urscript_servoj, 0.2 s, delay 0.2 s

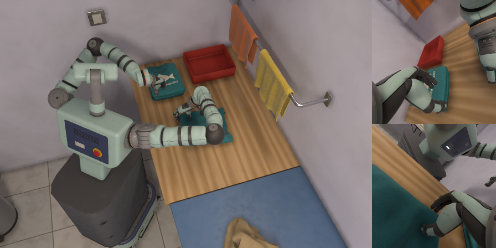R joints 78 97 -67 117 159 -85 -63, 404 -283 836, 0 0 -100, -45 89 0, 41, tips 13 13 104, 18 66 105, 3 67 105. L joints 135 24 -80 103 112 -104 135, 432 -136 961, 0 0 -100, -99 14 0, 41, tips 13 -12 104, 18 -66 105, 4 -67 105. Torso joints 119. Base. Camera -532 -741 2265, 52 25 -82, 42 -91 0
servoj([1.3577, 1.6984, -1.1632, 2.0407, 2.7713, -1.4911, -1.1052]) # right
rq_move(125) # right
set_thumb([0.013, 0.013, 0.104]) # right
set_index([0.018, 0.066, 0.105]) # right
set_middle([0.003, 0.067, 0.105]) # right
servoj([2.3638, 0.4149, -1.4004, 1.7960, 1.9560, -1.8117, 2.3501]) # left
rq_move(124) # left
set_thumb([0.013, -0.012, 0.104]) # left
set_index([0.018, -0.066, 0.105]) # left
set_middle([0.004, -0.067, 0.105]) # left
set_torso([0.119])
set_base([0.000, 0.000, 0.0000])

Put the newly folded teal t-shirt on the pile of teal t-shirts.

servoj([1.3285, 1.6780, -1.1705, 2.0352, 2.7345, -1.4578, -1.1278]) # right
set_middle([0.003, 0.066, 0.105]) # right
servoj([2.3636, 0.4151, -1.3998, 1.7936, 1.9563, -1.8119, 2.3474]) # left
rq_move(125) # left
set_thumb([0.013, -0.013, 0.104]) # left
set_middle([0.004, -0.066, 0.105]) # left
set_base([0.000, 0.000, 0.0004])
